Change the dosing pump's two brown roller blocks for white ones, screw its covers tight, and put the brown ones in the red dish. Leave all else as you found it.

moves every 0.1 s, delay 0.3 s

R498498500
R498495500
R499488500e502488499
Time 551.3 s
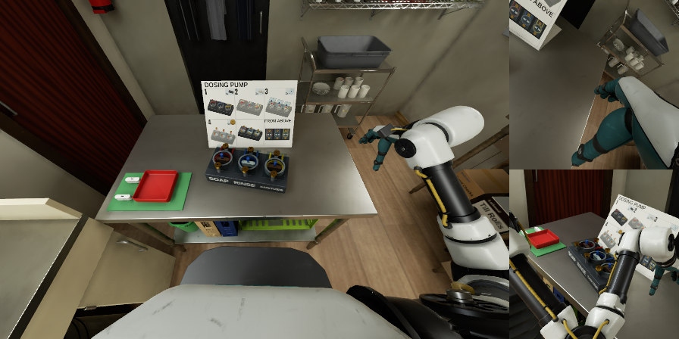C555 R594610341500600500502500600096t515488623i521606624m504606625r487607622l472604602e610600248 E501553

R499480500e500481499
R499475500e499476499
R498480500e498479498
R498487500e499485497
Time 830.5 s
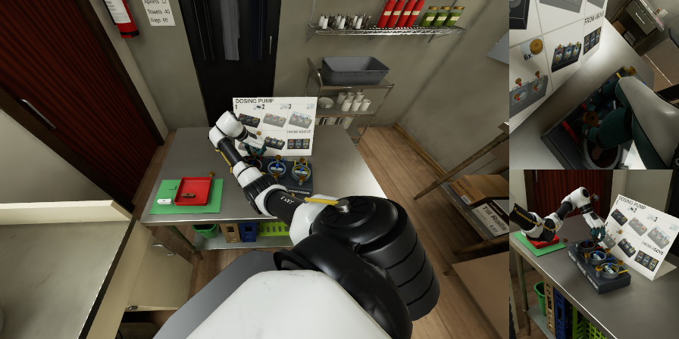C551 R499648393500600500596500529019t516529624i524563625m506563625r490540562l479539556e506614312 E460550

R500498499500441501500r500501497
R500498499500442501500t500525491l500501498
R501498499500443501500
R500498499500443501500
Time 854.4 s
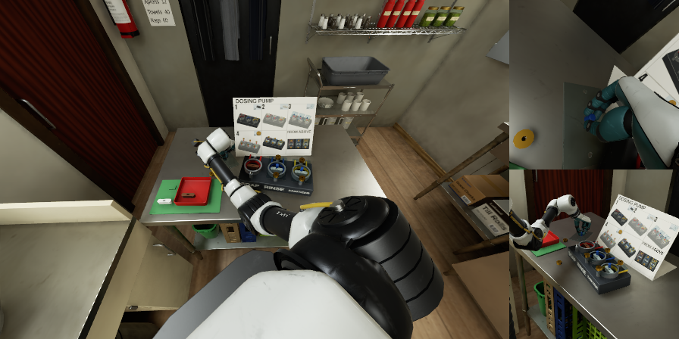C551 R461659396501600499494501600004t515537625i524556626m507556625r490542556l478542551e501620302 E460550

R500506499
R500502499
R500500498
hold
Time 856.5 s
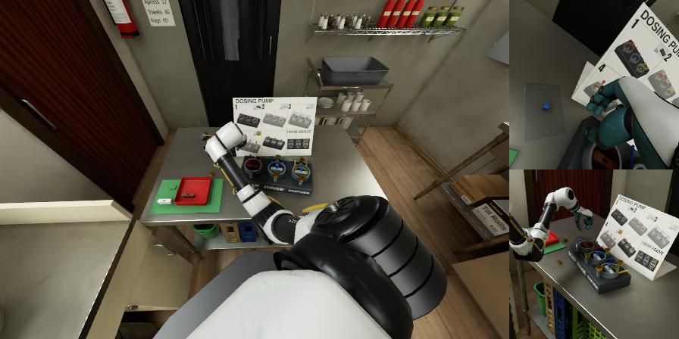C551 R479640388500600507507493600022t515528624i524566625m506565625r490540565l478539559e513627297 E460550

R518505491
R509508495499502499500
R503507497
hold
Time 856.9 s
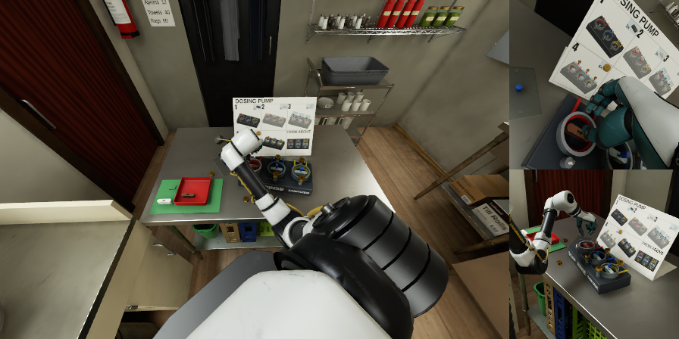C551 R494639381501600509516491598022t515528624i524566625m506565625r490540566l479539559e527631293 E460550

R499499499
hold
hold
hold
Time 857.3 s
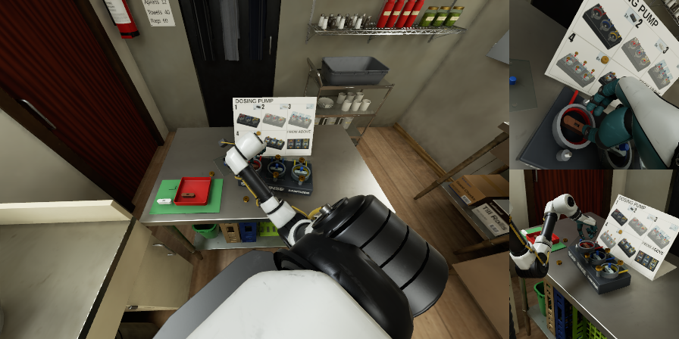C551 R497641379502600508517492598022t515528624i524566625m506565625r490540566l479539559e531631291 E460550

R499498500
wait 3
R500510499501500501500
R500521499
R500525498501499500500
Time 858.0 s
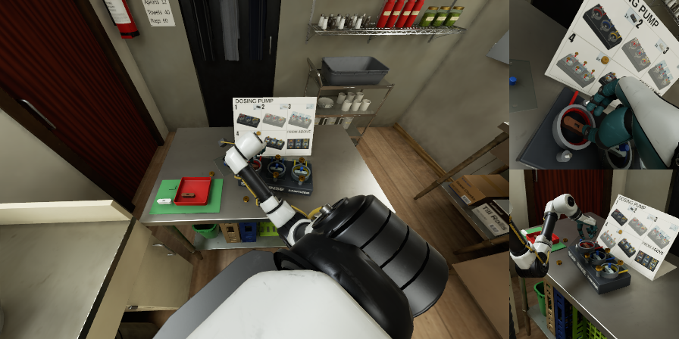C551 R497641380502600508517492598022t515528624i524566625m506565625r490540566l479539559e530631291 E460550

R499520499
R499516499
R499511499
R499505499
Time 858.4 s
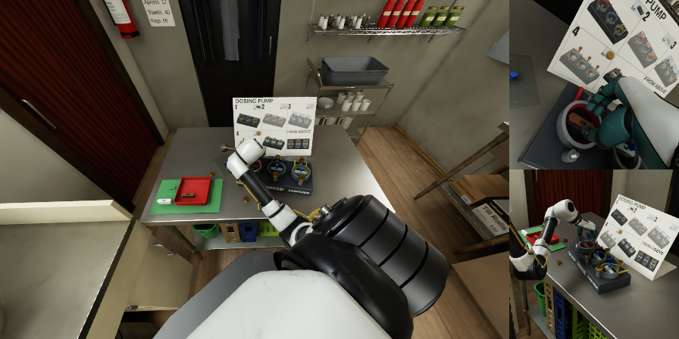C551 R497648380501600509517491598022t515528624i524566625m506565625r490540566l479539559e532632288 E460550

hold
hold
hold
Rt500504500i500495500m500496500
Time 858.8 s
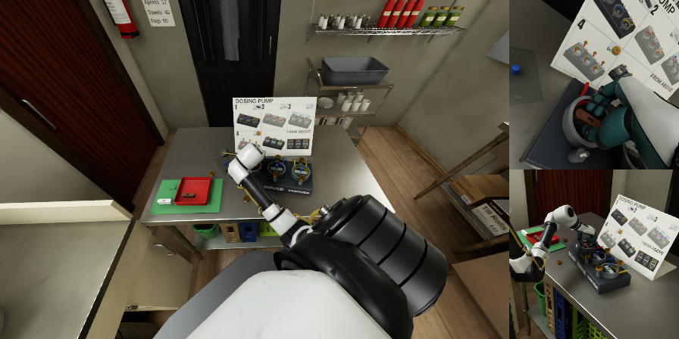C551 R497653380501600510516490598022t515528624i524566625m506565625r490540566l479539559e532633286 E460550

hold
R500501499t500504500i500495500
Rt500504500i500495500m500496501
Rt499500500i500499500m500501501
Rt500507498i499497499m500498499r500500499l500500499
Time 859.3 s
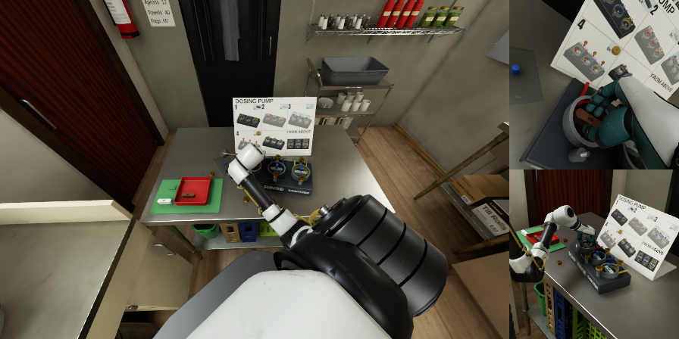C551 R497654380501600510516490598016t515531624i524562625m506562625r490540566l479539559e532633286 E460550

Rt501515494i499493497m500494496r500500497l500500497
Rt502521492i498491496m500491495
R499497499t502519493r500500497
R499492499i498490497r500500497l501501498
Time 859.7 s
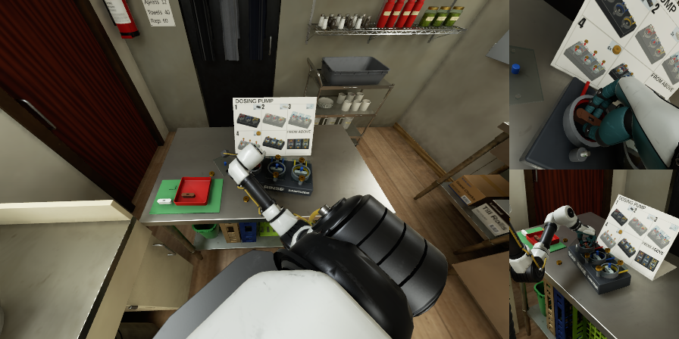C551 R497654380501600509516491598014t515532624i524560626m506561625r490540566l479539559e532633286 E460550

R499485499l501501498
R500477499r500500497l501501498
R500472499r500500497l500500498
R499473499
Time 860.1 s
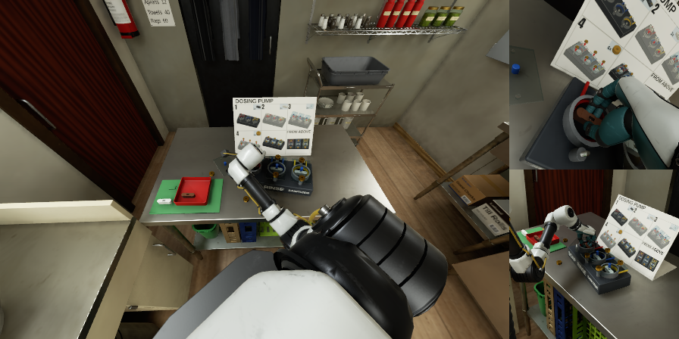C551 R497653380501600509516491598011t515534623i523560625m507560624r490540562l479540556e532633286 E460550

R499476499t502519493r500501497l500500498
R499481499
R500485499
Rr499501499l500501499
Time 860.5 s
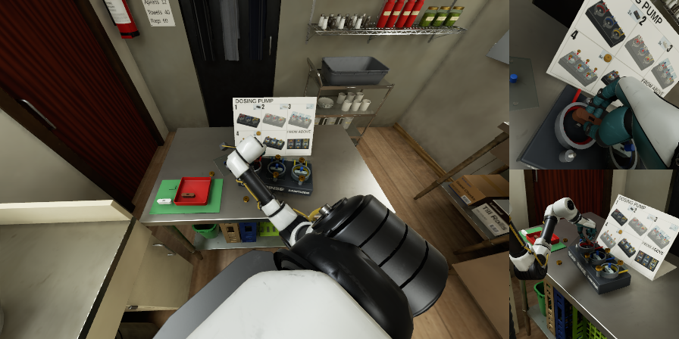C551 R497644380501600509516491598011t515534624i523559625m507560624r490540559l479540553e531632290 E460550

R499495499
hold
Rr500502499
R500499499 B500500501
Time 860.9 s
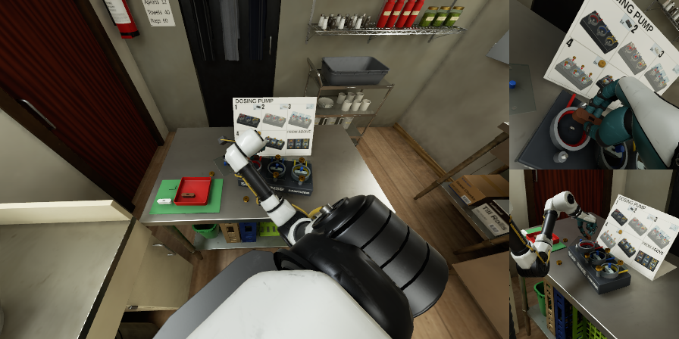C551 R497638380501600509516491598011t515534624i523559625m507560624r490541557l479541552e530631292 E460550

B499499507
B498497519
B496495533
B495493546
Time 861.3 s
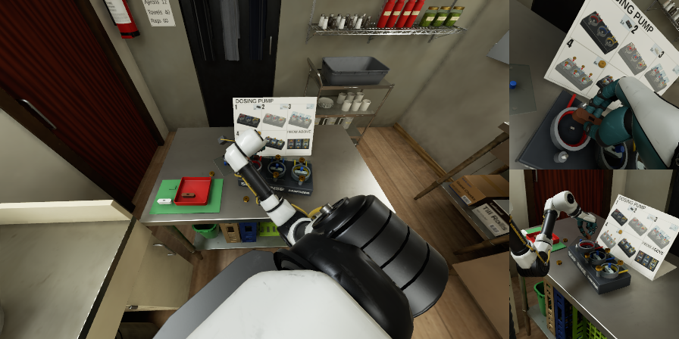C551 R497638380501600509516491598011t515534624i523559625m507560624r490543556l478541551e530631292 E460550

B493491557
B492489566
B492488573
B492488577
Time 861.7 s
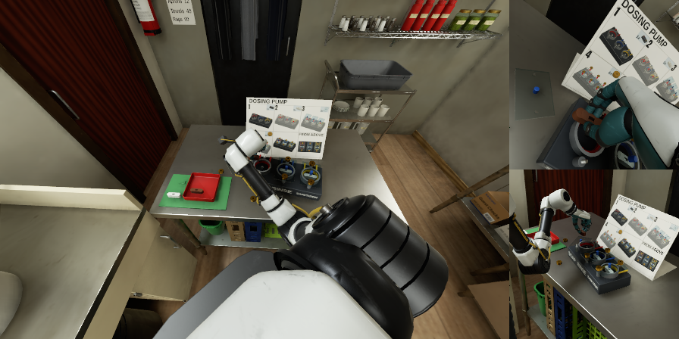C551 R497638380501600509516491598011t515534624i523559625m507560624r490543556l478541551e532631292 E460550

B491488578
B491488576
B492488572
B493489565
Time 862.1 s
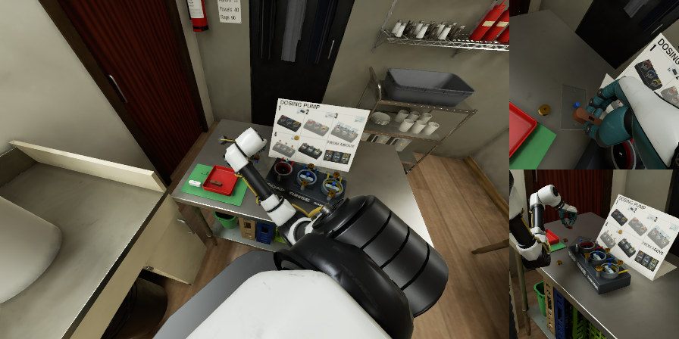C551 R497638380501600509516491598011t515534624i523559625m507560624r490543556l478541551e531631291 E460550

B493491557
B495493545
B496495533
B498497518
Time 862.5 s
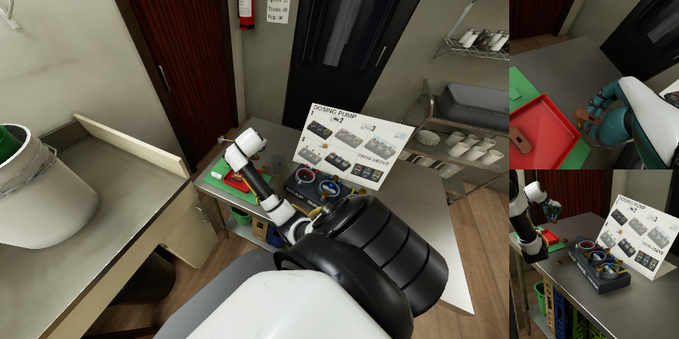C551 R497638380502600509516491598011t515534624i523559625m507560624r490543556l478541551e531631292 E460550

hold
hold
hold
R504509496500508500500 B500500500
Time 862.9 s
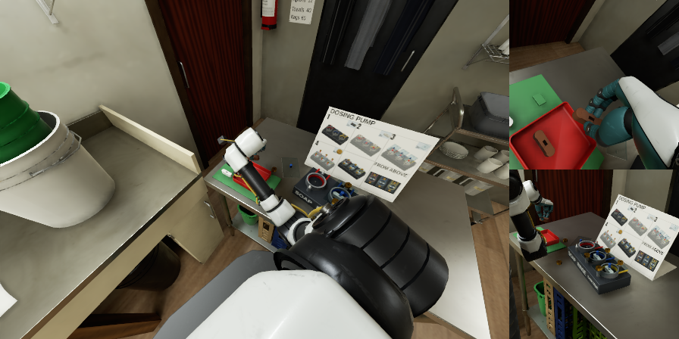C551 R497638379502600509516491598011t515534624i523559625m507560624r490543556l478541551e530631292 E460550

R508519493500516500500
R510526491499521500500
R510525491500521500500
R508522492500518500500
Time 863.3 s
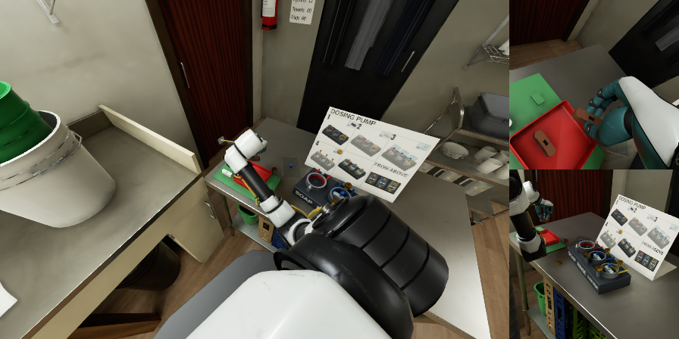C551 R498641379502600509524491597011t515534624i523559625m507560624r490543556l478541551e530631292 E460550

R507517493500515500500
R505512495500512500500
R504509496500508499500
R502504498500504499500
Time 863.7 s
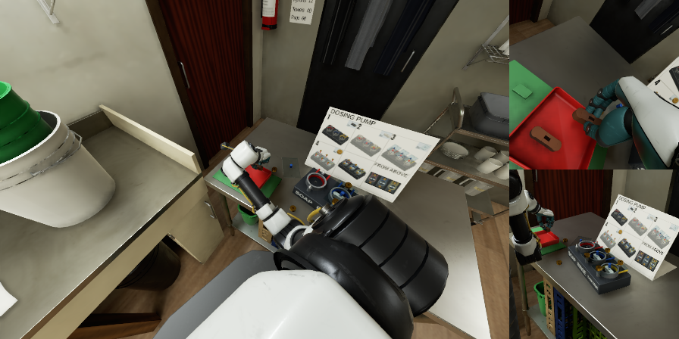C551 R502651376504600508549492587011t515534623i523559625m507560624r490543556l478541551e527633286 E460550

R500501498t503518494i499490496m499491497
hold
hold
R498509501500501500500
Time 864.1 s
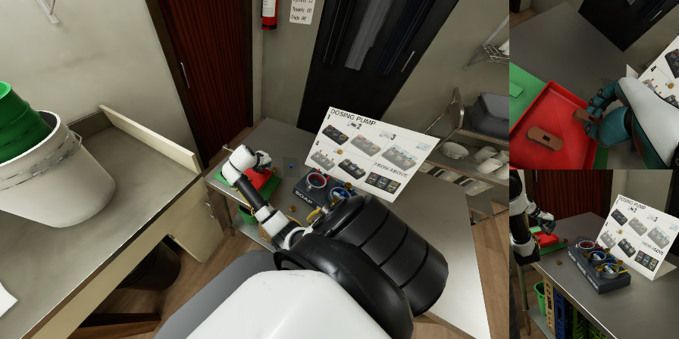C551 R504655375505600507557491581011t515534624i523559625m507560624r490543556l478541551e526633285 E460550

R497519503
R498522502500501500500
R499518500
R500513499
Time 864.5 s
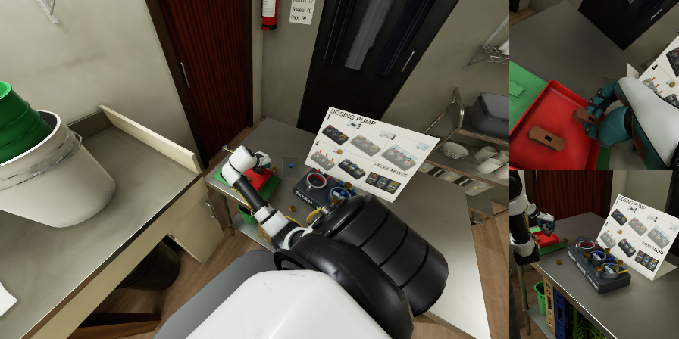C551 R503657375505600507558491581011t516533624i524559625m506559625r490543556l478541551e525634285 E460550

R500508499
R500504499
hold
hold
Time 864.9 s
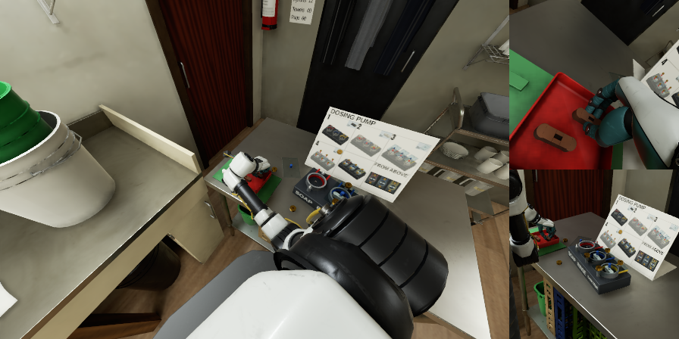C551 R503665376505600507559491581011t516533624i524559625m506559625r490543556l478541551e525634284 E460550

Rt501510497i499496498m500496498
Rt500499500i500499500m500499500
Rt500498500i500502500m500502500
R499497499t500496500i500504500m500504500
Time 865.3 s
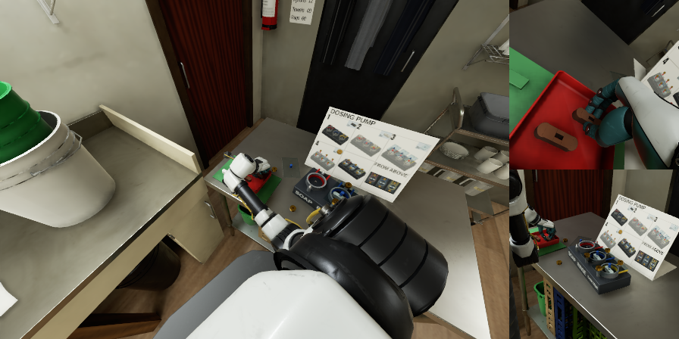C551 R503666376505600507559491581011t516533624i524559625m506559625r490543556l478541551e525634284 E460550

R498488499500498500500t500490500i500511500m500512500r500499502l500499502
R496478499501493500500t500489500i500512500m500511500r500497503l500499504
R490478500501477500500t500493500i500508500r500499505l500499503
R482486500500460500500r500499503l501499505
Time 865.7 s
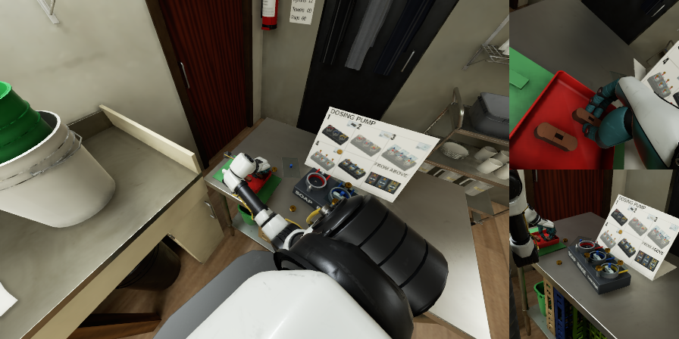C551 R503665376505600507558492581017t516530624i524562625m506562625r490543556l478541551e525634284 E460550

R478492501500449500500r500501505
R476494502500446500500r500499505l501499504
R476495502500447500500l500500502
R475495502500446501500t499500500r500499503
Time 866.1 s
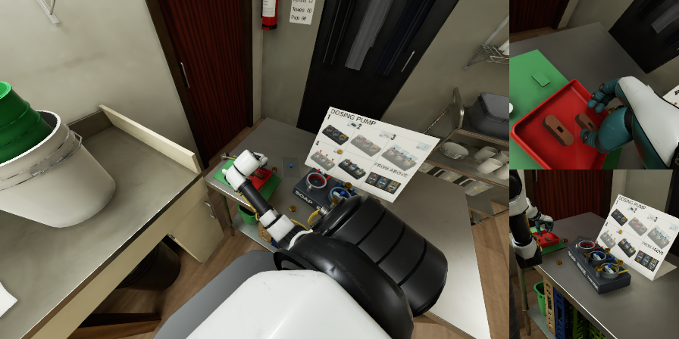C551 R498658376502600508523491597036t516521624i524572625m506572625r490541561l478540556e530634282 E460550

R475496502500446501500l500500501
R475495502500446501500
R476495502500448501500
R476495502500448501500
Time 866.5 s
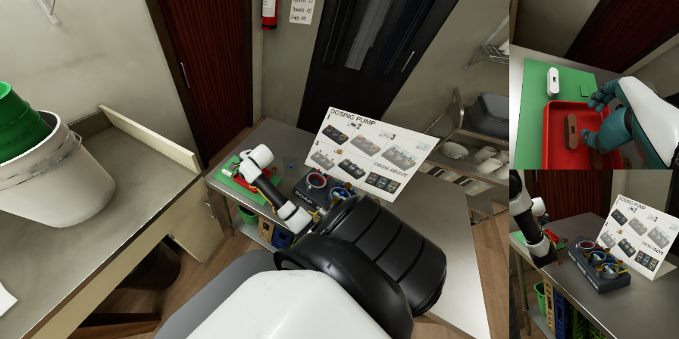C551 R488657377497600507449492586036t515521624i524572625m506572625r490540566l479539559e544632287 E460550

R476495503499448501500
R476495503499449501500
R477495503499452501500
R478495501499455501500
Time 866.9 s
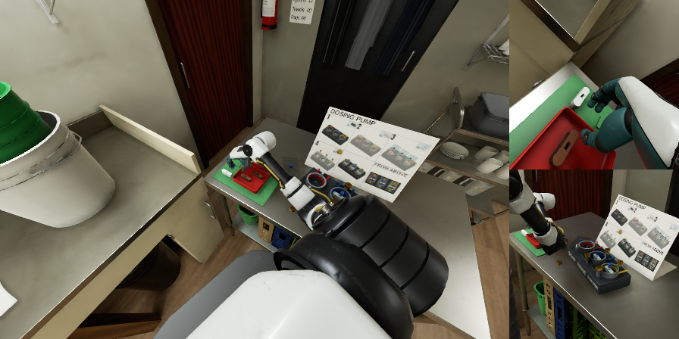C551 R478656378493600503405492529036t515521624i524572625m506572625r490540566l479539560e546624302 E460550

R481494501500461501500
R485495500500468500500
R489496499500475500500
R492496499500481500500
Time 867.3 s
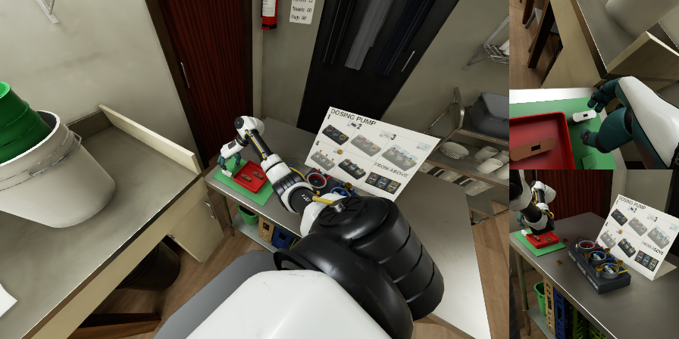C551 R469655379492600497407491464036t515521624i524572625m506572625r490540566l479539560e526614317 E460550

R495497498501489500500
R498497498501495500500
hold
hold
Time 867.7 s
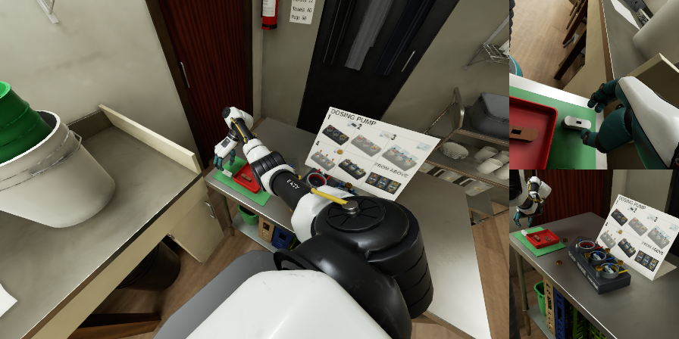C551 R465654379493600494424491436036t515521624i524572625m506572625r490540566l479539560e510600326 E460550

hold
hold
hold
R500498497
hold
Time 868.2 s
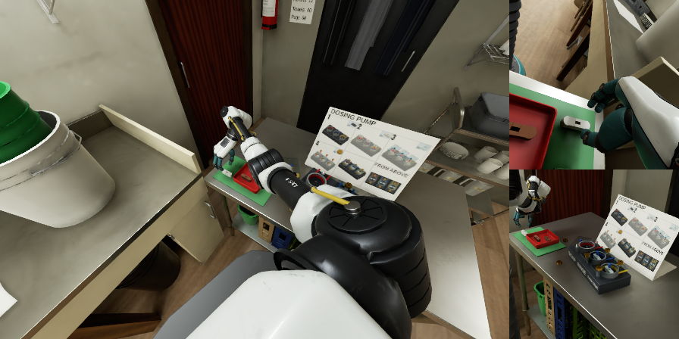C551 R464654379493600494425491434036t515521624i524572625m506572625r490540566l479539560e508598326 E460550

hold
hold
R501507497500498500500
R501517496500497499500
R500520496500497499500
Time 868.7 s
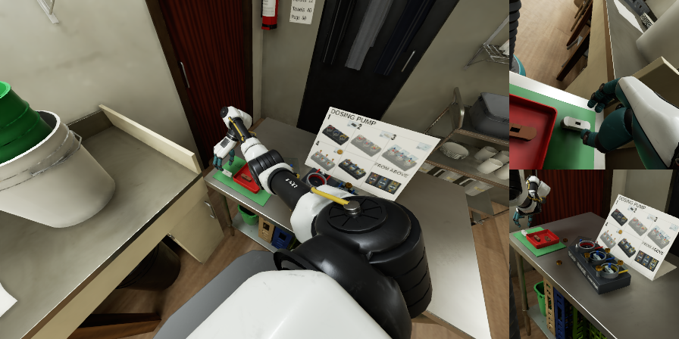C551 R465654379493600494425491434036t515521624i524572625m506572625r490540566l479539560e508599326 E460550

R499515497
R500508497
R501504497
R501500497
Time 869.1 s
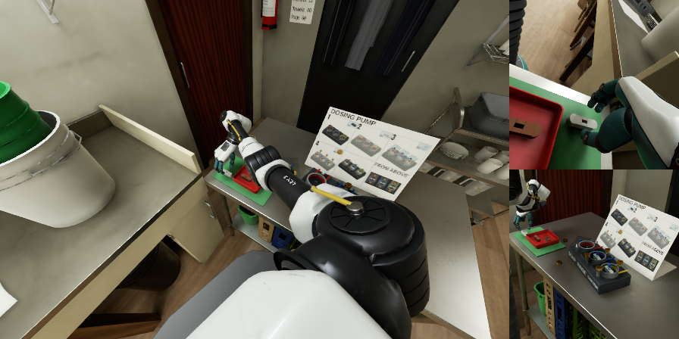C551 R465661378494600494427491432036t515521624i524572625m506572625r490540566l479539560e504595328 E460550

hold
hold
hold
R500498497500501500500
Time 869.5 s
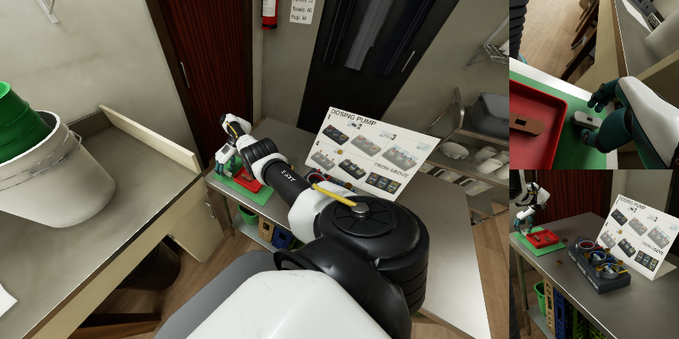C551 R465664378494600494428492431036t515521624i524572625m506572625r490540566l479539560e502590329 E460550

R500500497
R501501497500501501500
R500500498e498488504
R501499497e497488504
hold
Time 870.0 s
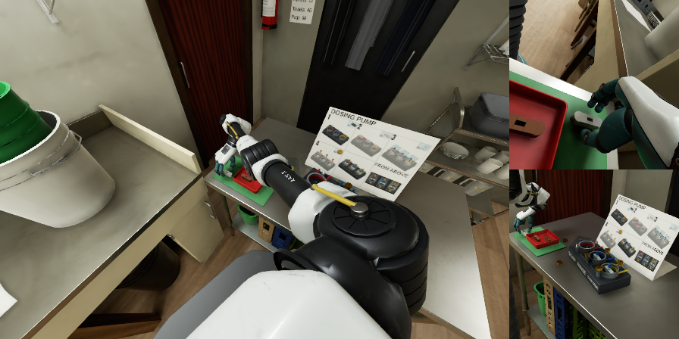C551 R465664378494600494427492432036t515521624i524572625m506572625r490540566l479539560e502591329 E460550

hold
hold
hold
hold
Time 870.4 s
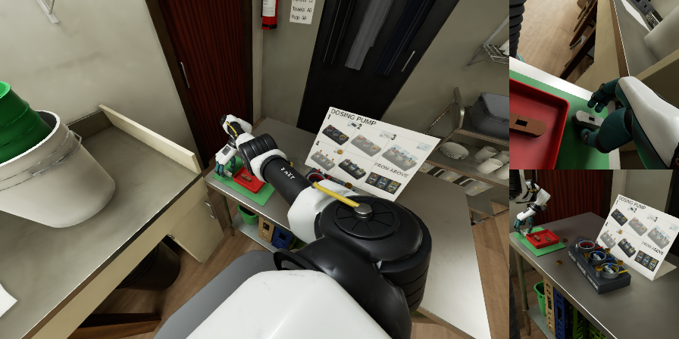C551 R465665378493600494427491432036t515521624i524572625m506572625r490540566l479539560e501587330 E460550

hold
Re499495502
hold
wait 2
R501497497
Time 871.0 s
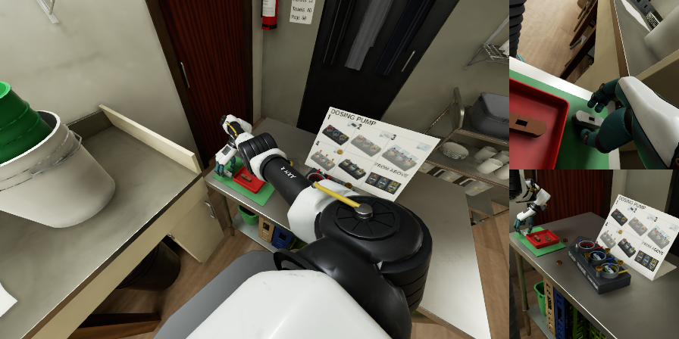C551 R465665378493600494427491432036t515521624i524572625m506572625r490540566l479539560e501587330 E460550

Rt500511500i500489500m500489500
hold
Rt500511500i500489500m500489500
Rt501500500i499500500m500499500
Rt501506498i499497499m500497499r500500498l500500499
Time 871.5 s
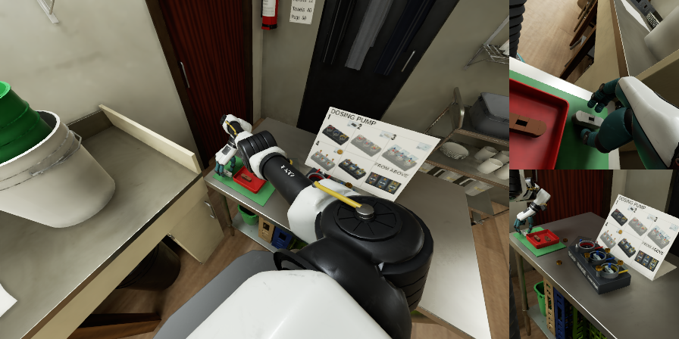C551 R465665378493600494427491432032t515523624i524570625m506570625r490540566l479539560e501585331 E460550

Rt501514495i499494498m499494497r500500497l501500497
Rt502520493i499490497m499490496
Ri499491497r500500497
R500495499r500500497l501500497e505513496
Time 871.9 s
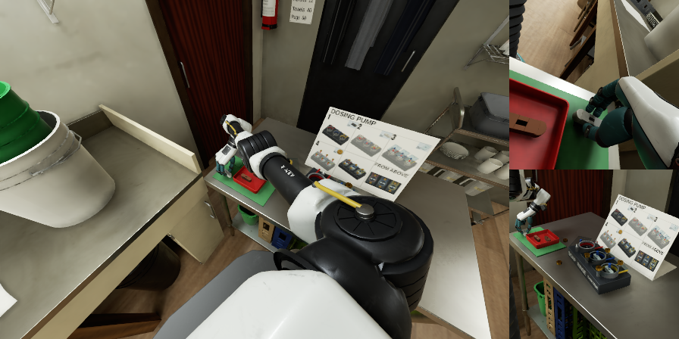C551 R465665378493600494427491432016t515531624i523562625m506562625r490540566l479539560e501585331 E460550

R500490499e513530490
R501483496i498491497r500500497
R501474495r500500497l500500498
R501468496
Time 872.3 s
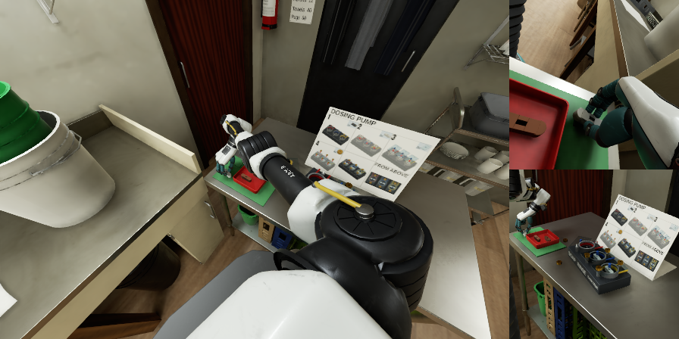C551 R465664378493600494427491432011t515534623i524560625m506560624r490540562l479539556e501587330 E460550

R500463497500500500500
R500462497r500501498l500501498
R500465498
R500470498
